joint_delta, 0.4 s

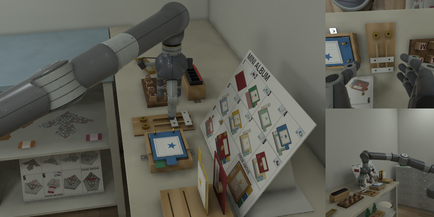R joints -11 68 73 43 -99 117 -80, 669 399 94, -4 4 -100, -4 100 4, 106, tips 0 -66 176, 30 64 178, 0 63 178, -30 64 178. Torso joints 653. Base. Camera 662 -726 746, -1 86 -52, 100 0 -3

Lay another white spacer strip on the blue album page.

R469500479482490493451501t500500500i500500500m500500500r500501500
